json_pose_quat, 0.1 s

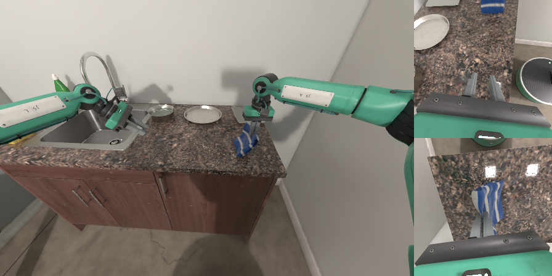R 658 -245 1004, 0 3 -100, 4 100 3, 3. L 667 223 1038, 12 -67 -73, -98 5 -21, 26. Camera 142 -6 1381, 79 -6 -61, -7 -100 0
{"right": {"position": [0.658, -0.245, 1.004], "rotation": [0.001, -0.021, -1.000, -0.016], "gripper": 0.003}, "left": {"position": [0.667, 0.223, 1.038], "rotation": [0.190, 0.614, -0.699, 0.314], "gripper": 0.026}}

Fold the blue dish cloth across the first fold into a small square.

{"right": {"position": [0.658, -0.267, 1.019], "rotation": [0.006, -0.021, -0.998, 0.067], "gripper": 0.000}, "left": {"position": [0.668, 0.242, 1.041], "rotation": [0.191, 0.613, -0.700, 0.313]}}
